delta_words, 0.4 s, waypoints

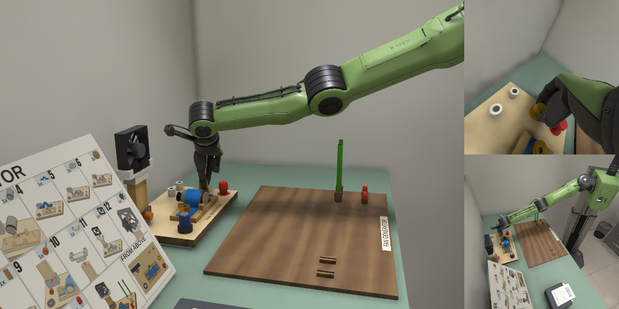R -89 377 1095, -10 99 2, 18 -1 98, 14, tips 10 31 123, 23 60 125, 8 61 125, -10 43 55. Base. Camera 428, -1 27 96, 100 3 0

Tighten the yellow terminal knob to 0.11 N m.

R right 1 up 1 tipnear 1 ccw 4 tipright 3 open 8t498496499i499505500m498505500r500500500 B500500500
